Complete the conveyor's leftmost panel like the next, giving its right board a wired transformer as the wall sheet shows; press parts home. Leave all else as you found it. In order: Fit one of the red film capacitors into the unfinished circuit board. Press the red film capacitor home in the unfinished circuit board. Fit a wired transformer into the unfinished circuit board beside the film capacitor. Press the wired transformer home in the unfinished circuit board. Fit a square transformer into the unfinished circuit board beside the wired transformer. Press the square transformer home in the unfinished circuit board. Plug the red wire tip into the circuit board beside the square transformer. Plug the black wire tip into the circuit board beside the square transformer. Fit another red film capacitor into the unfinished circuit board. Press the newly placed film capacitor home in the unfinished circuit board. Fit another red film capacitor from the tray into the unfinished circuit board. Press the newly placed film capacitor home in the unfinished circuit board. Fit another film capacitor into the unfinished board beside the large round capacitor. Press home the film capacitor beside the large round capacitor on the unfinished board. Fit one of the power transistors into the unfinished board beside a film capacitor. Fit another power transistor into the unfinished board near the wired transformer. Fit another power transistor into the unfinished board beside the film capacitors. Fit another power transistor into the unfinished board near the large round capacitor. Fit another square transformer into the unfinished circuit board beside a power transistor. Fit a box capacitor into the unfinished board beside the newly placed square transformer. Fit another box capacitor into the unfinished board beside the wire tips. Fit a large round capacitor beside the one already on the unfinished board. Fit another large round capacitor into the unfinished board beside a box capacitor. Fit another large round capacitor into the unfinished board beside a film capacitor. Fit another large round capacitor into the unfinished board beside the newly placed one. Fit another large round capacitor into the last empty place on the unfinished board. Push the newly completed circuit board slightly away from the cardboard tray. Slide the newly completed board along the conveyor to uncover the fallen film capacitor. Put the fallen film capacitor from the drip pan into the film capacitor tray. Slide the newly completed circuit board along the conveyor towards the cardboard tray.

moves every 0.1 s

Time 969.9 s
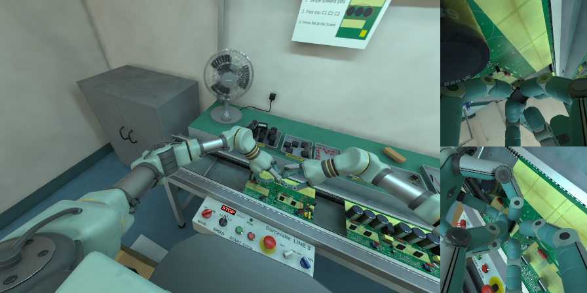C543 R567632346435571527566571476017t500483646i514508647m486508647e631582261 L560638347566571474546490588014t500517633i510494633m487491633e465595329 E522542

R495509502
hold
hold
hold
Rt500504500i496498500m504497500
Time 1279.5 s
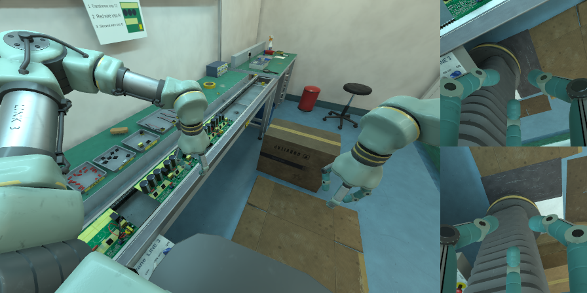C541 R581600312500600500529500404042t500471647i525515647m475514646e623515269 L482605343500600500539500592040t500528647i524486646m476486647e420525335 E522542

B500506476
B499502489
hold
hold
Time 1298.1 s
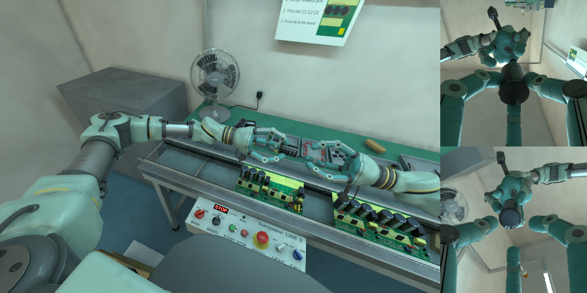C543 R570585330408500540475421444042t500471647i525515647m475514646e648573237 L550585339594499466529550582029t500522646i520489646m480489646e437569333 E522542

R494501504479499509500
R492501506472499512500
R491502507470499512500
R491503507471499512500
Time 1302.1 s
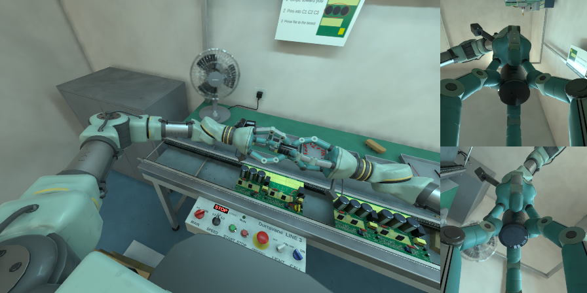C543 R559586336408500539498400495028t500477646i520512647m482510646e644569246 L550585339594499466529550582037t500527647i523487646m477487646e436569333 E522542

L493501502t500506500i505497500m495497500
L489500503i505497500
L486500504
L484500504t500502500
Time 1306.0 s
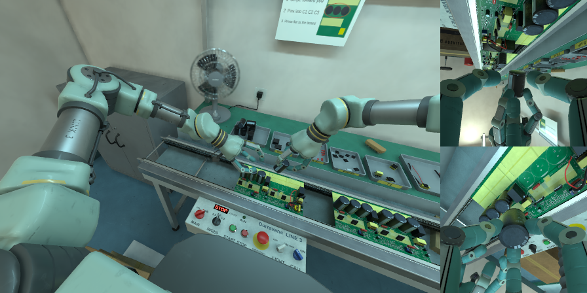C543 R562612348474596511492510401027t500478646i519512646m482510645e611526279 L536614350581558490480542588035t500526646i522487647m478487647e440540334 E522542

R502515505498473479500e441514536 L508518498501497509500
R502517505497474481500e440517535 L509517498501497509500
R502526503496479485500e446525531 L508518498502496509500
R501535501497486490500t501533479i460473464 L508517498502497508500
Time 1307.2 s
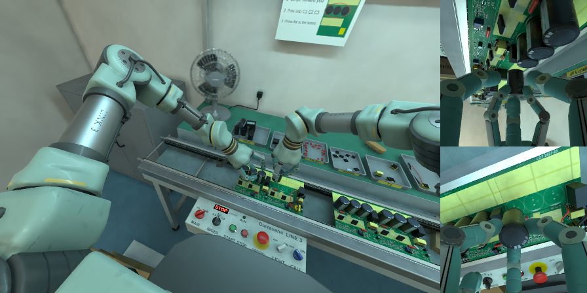C543 R562629351500600501532501405027t500478646i519512646m483510645e598538289 L539626350568573498466534588035t500526646i522487647m478487647e458532335 E522542

hold
hold
R502500496 L503500496
hold
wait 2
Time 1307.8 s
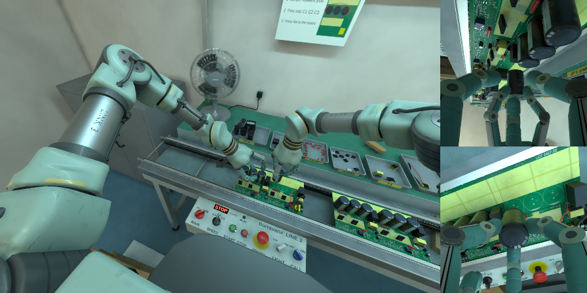C543 R562628350500600501532501405027t500478646i519512646m483510645e598538289 L539626350568573498466534588035t500526646i522487647m478487647e458532335 E522542

R503504498501499498500
R503508498501498497500e471511512
R502512497501498497500e472516513
R502514497e473519513
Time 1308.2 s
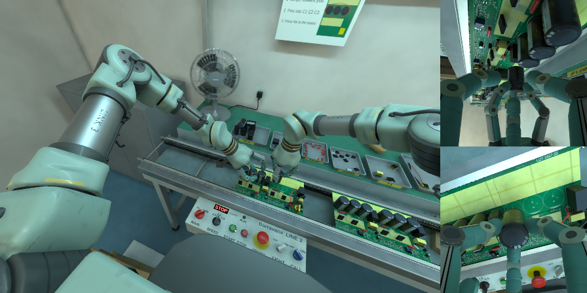C543 R563631350502600502534501406027t500478646i519512646m483510645e598540289 L539626350568573498466534588035t500526646i522487647m478487647e458532335 E522542

R502515497
R502514498
R502514498
R502513498
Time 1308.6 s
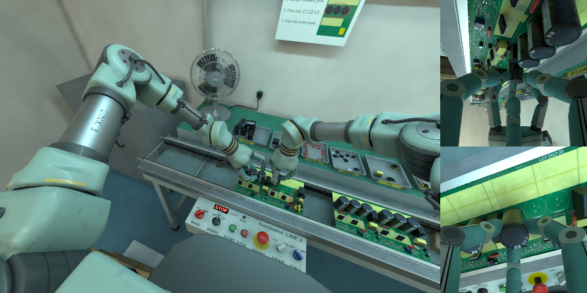C543 R563636350502600502534501406027t500478646i519512646m483510645e598544290 L539626350568573498466534588035t500526646i522487647m478487647e458532335 E522542

R502510497
R502507497
R502504497
R502503498i460474463m537478468
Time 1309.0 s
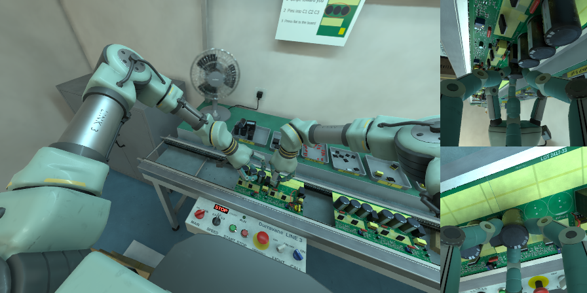C543 R562638350502600502534501406027t500478646i519512646m483511645e598546290 L539626350568573498466534588035t500526646i522487647m478487647e458532335 E522542

hold
R503502498
L503500498
hold
R502502498
hold
L503500497
R502502497
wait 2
R503502497
hold
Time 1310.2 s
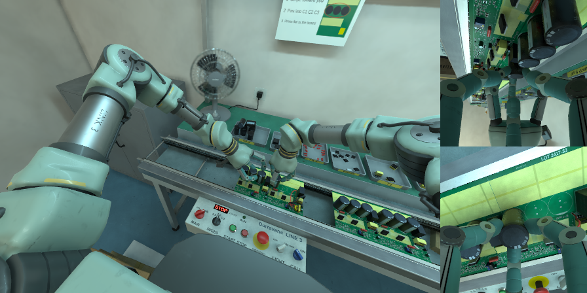C543 R563638350502600502534501406027t500478646i519512646m483511645e598546291 L539626350568573498466534588035t500526646i522487647m478487647e458532335 E522542

hold
R502503498t501534479m536477469
hold
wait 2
R502500497500499501500
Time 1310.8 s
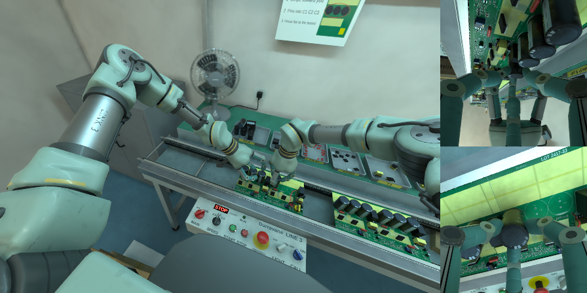C543 R563638350502600502534501406027t500478646i519512646m483510645e598546291 L539625350568573498466534588035t500526646i522487647m478487647e458532335 E522542

R502498497
hold
R502500498500500500500
hold
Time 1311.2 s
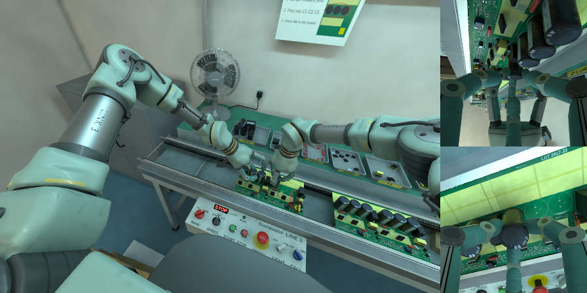C543 R562637350501600502535501406027t500478646i519512646m482510645e598546290 L539626350568573498466534588035t500526646i522487647m478487647e458532335 E522542

R502503497
hold
R502503498
hold
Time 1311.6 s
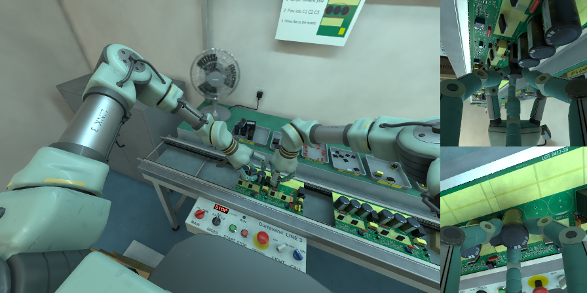C543 R562638350501600502535501406027t500478646i519512646m482510645e598546290 L539626350568573498466534588035t500526646i522487647m478487647e458532335 E522542

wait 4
R502501497
hold
R503501497
hold
hold
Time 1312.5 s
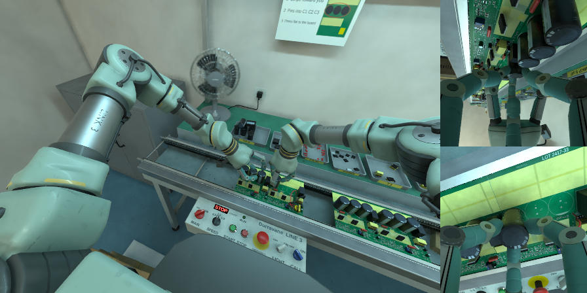C543 R563638350501600502535501406027t500478646i519512646m482510645e598546290 L539626350568573498466534588035t500526646i522487647m478487647e458532335 E522542

hold
R502501498
hold
hold
R502502497
hold
Rt501534479m536478470
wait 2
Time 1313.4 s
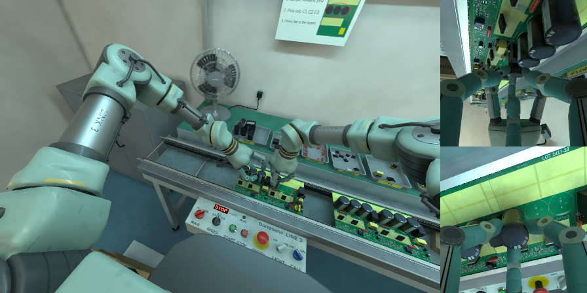C543 R562638350501600502535501406027t500478646i519512646m483510645e598546290 L539626350568573498466534588035t500526646i522487647m478487647e458532335 E522542

hold
R502502498t501536475i457472458m538476466
R502504498t501538473i456472455m540476463
R502506497t501538473i456472454m540475462
R502507497t501538473i456471454
R502509497t501537474
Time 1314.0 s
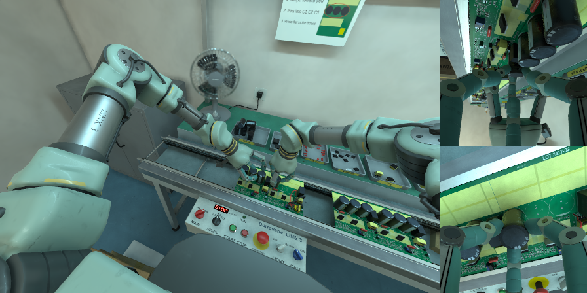C543 R562639350501600502535502406027t500478645i519512646m483511645e598547291 L539625350568573498466534588035t500526646i522487647m478487647e458532335 E522542

R502511497
R502512497t501537474i456472456
R503514497
R503516497i456474457m542475459
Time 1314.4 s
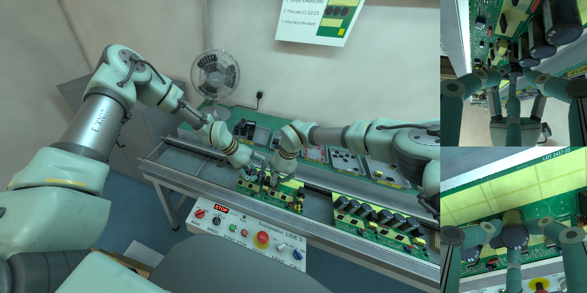C543 R563639351501600503534502406027t500479645i519512646m482511645e598548291 L540626350568573498466534588035t500526646i522487647m478487647e458532336 E522542

R502516497
hold
hold
R503511496
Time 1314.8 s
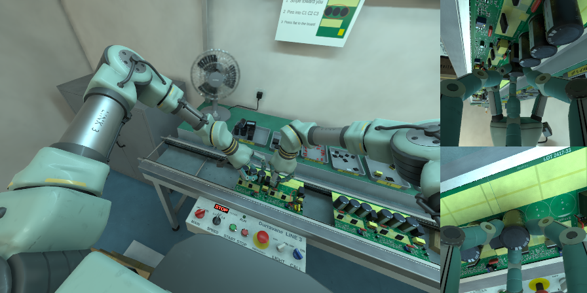C543 R563639352502600503535502406027t500479645i519513646m483511645e598548292 L540626351568573498466534588035t500526646i522487647m478487647e459533336 E522542

R502507496t500529483i463477471m535479473
R502506496t500511495i485491493m514492493
Rt500499500i500500501m500500501
R502504496t500499500i501500500m499500500
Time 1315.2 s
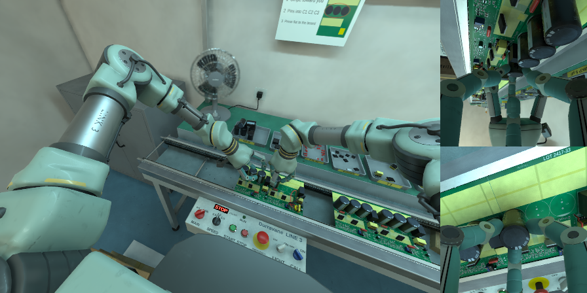C543 R562639350501600502535501406030t500477645i521514647m482512646e598547291 L540626350568573498466534588035t500526646i522487647m478487647e458532335 E522542

R502500497
R502494497i499500499
R502488497
R502482497t500502499i498499499m502499499
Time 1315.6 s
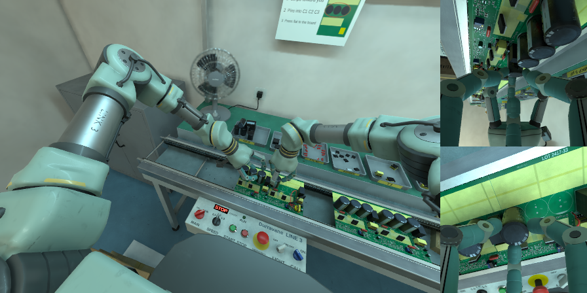C543 R562636350501600502535501406033t500476645i521514647m481512646e598546290 L539626350568573498466534588035t500526646i522487647m478487647e458532334 E522542

R503480497i497499499
R503487497i499499500m500501500
R503495498t500499501i501500500m497501501
R502501498t500498502i502500501
